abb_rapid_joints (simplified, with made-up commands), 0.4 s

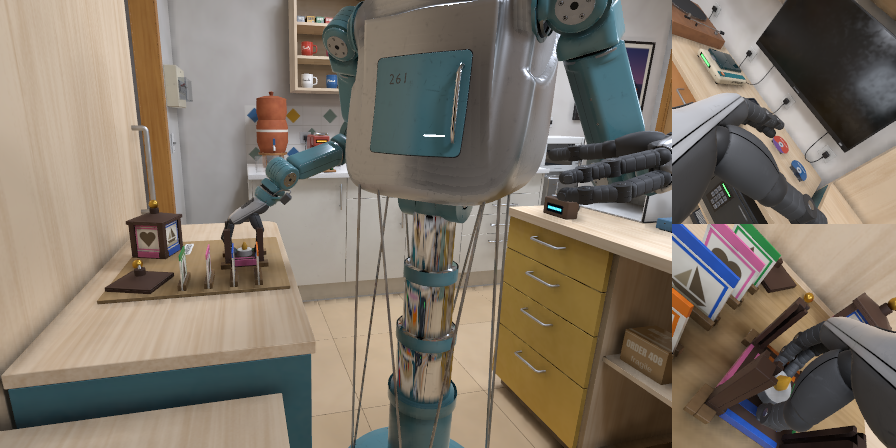R joints -40 14 17 112 -1 -45 40, 205 -434 43, 0 0 -100, 79 -62 0, 43, tips 15 17 124, 24 76 125, 6 75 125. L joints -23 14 40 121 94 -68 28, 328 307 326, 29 -95 -15, -94 -31 16, 96, tips 15 12 123, 21 -106 124, 4 -106 125. Torso joints 528. Base. Camera 834 395 375, -75 -62 -25, -64 77 1
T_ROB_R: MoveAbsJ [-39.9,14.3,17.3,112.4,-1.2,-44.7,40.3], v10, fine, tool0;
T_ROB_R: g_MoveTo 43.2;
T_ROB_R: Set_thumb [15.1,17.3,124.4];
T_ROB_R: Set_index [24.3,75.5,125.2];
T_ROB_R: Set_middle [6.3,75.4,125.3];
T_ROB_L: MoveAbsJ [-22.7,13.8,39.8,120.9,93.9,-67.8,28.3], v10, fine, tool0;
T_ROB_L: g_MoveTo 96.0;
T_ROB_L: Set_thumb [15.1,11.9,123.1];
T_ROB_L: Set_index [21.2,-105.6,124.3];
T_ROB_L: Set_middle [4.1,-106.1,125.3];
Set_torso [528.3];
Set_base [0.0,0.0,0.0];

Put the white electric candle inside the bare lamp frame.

T_ROB_R: g_MoveTo 31.7;
T_ROB_R: Set_thumb [15.1,22.6,124.4];
T_ROB_R: Set_index [24.3,69.5,125.2];
T_ROB_R: Set_middle [6.3,70.4,125.3];
